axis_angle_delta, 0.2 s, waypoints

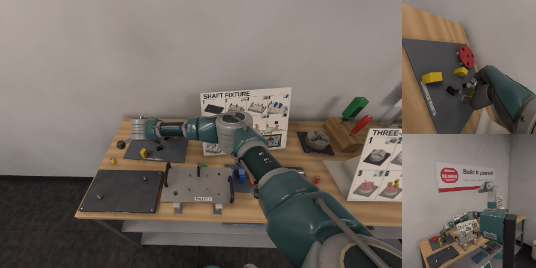R 679 -13 75, 3 -34 -94, 100 9 0, 13, tips 15 27 125, 15 66 126, 7 44 74, -10 40 66, -22 39 59. Base. Head -20 47. Camera 130 -29 666, 64 -23 -73, -34 -94 0

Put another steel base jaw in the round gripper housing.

position: 0.0 0.1 0.0; rotation: 0.32 0.88 0.37 0.1; gripper: 1.3; thumb: 0.0 0.0 0.0; index: 0.0 0.0 0.0; middle: 0.0 0.1 0.0; ring: 0.0 0.0 -0.1; little: 0.0 -0.1 0.0
base: 0.0 0.0 0.0
